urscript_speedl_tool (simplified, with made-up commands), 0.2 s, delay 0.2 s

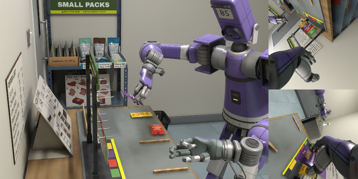R 18 522 1462, -59 80 -12, 19 -1 -98, 63, tips 15 7 124, 24 85 125, 7 85 126, -10 41 63. L 145 505 906, -81 -11 -57, 58 -11 -81, 40, tips 15 -19 125, 24 -74 125, 7 -74 125, -10 -40 66. Base. Camera 757, 1 31 95, 100 -2 0

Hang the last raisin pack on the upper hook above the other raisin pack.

right: speedl(in_tool([-0.133, 0.171, -0.028, 0.00, -0.46, 0.00]), a=5)
right: rq_move(127)
right: set_thumb([0.000, 0.000, 0.000])
right: set_index([0.000, 0.000, 0.000])
right: set_middle([0.000, 0.000, 0.000])
right: set_ring([0.000, 0.000, 0.000])
left: speedl(in_tool([0.000, 0.000, 0.000, 0.00, 0.00, 0.00]), a=5)
left: rq_move(148)
left: set_thumb([0.000, 0.000, 0.000])
left: set_index([0.000, 0.000, 0.000])
left: set_middle([0.000, 0.000, 0.000])
left: set_ring([0.000, 0.000, 0.000])
set_base([0.000, 0.000, 0.00])
